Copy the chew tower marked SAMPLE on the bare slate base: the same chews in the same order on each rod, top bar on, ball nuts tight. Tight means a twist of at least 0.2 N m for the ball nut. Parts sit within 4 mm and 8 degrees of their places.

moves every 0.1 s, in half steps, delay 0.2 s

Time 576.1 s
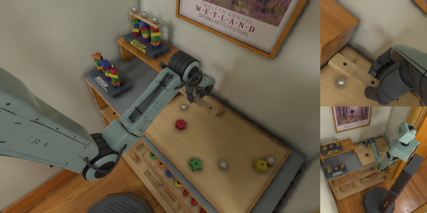C550 R531630372501600501575499566024t520535648i531578650m508578650r487551568e453613298

R417468557
R415482558
R415492558
R414498560
R414500560
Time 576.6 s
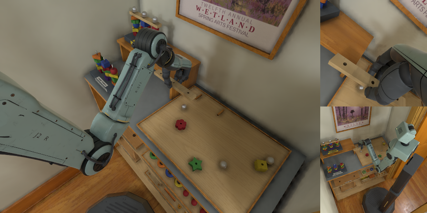C550 R511621384501600500575500566024t520535648i531578650m508578650r487552568e450613302

R414500560
R415500558
R413500558
R413500558
R414498560
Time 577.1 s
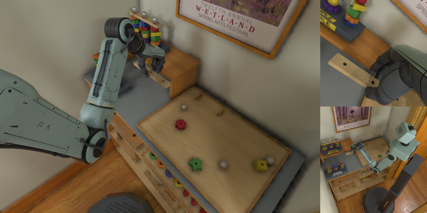C550 R487621401501600500575500566024t520535648i531578650m508578650r487552568e445612310

R414498560
R415500558
R415500558
R415498558
R415498558
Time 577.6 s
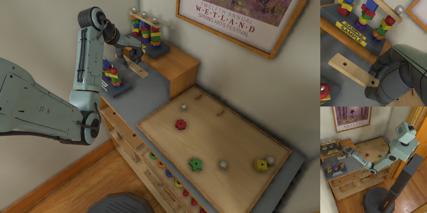C550 R461621419500600499575500566024t520535648i531578650m508578650r487552568e437607323

R419500555
R428498548
R445498538
R461498526
R480498514
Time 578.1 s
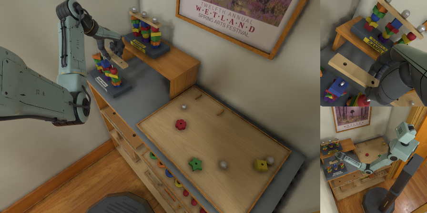C550 R439621434500600499575500566024t520535648i531578650m508578650r487552568e429601335

hold
hold
hold
R484504502502500502500
R467506508
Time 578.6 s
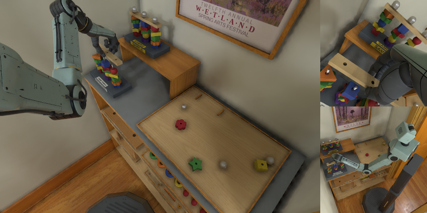C550 R435621436500600500575500566024t520535648i531578650m508578650r487552568e427600336

R467510508
R477514505500500502500
R490516503
R498514500
R500514498
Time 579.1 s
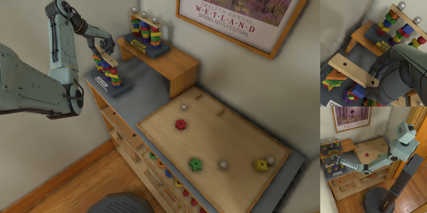C550 R429624438499600500575501566024t520535648i531578650m508578650r487552568e425600337

R500514500
R500510500
hold
Rt502527491i498485495
hold
